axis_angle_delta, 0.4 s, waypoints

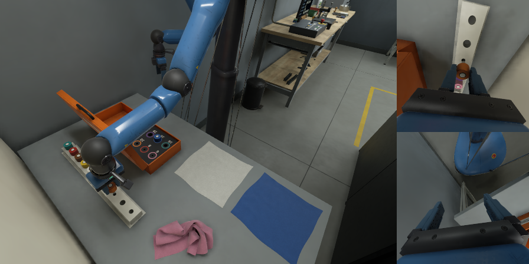R 190 -211 132, 0 0 -100, 0 100 0, 94. L 576 432 96, 9 -18 -98, 91 42 0, 31. Base. Camera 474 871 701, -33 -64 -69, -90 43 4

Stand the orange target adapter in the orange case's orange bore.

right position: 0.0 0.0 0.0
left position: -3.2 5.0 2.8; rotation: -0.74 0.65 0.18 0.1; gripper: 0.0
base: 0.0 0.0 0.0
